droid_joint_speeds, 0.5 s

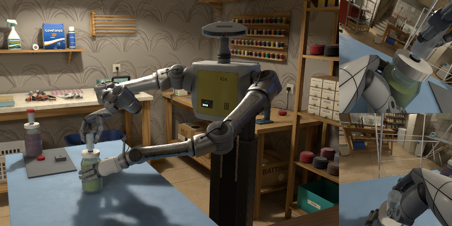R joints 52 63 -57 124 33 -101 140, 661 -307 219, 42 18 -89, 40 -92 1, 23, tips 15 29 133, 26 69 135, 7 70 135, -11 46 60. L joints 65 5 -67 53 -136 15 -90, 663 -311 81, -7 -86 -50, -100 8 0, 78, tips 11 -3 134, 25 -95 135, 7 -98 135, -11 -98 131. Torso joints 740. Base. Camera 1655 758 674, -81 -54 -23, -56 83 0

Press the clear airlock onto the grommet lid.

[0.00, 0.01, 0.01, 0.02, 0.00, -0.01, 0.00, 0.76, -0.006, -0.063, 0.023, 0.003, 0.032, 0.010, 0.001, 0.032, 0.013, 0.000, 0.000, 0.000, -0.01, 0.00, 0.01, 0.02, -0.02, 0.01, 0.00, 0.39, -0.002, 0.018, 0.003, 0.002, -0.013, 0.001, -0.001, -0.008, 0.002, 0.000, 0.000, 0.000, 0.001, 0.000, 0.000, 0.000]
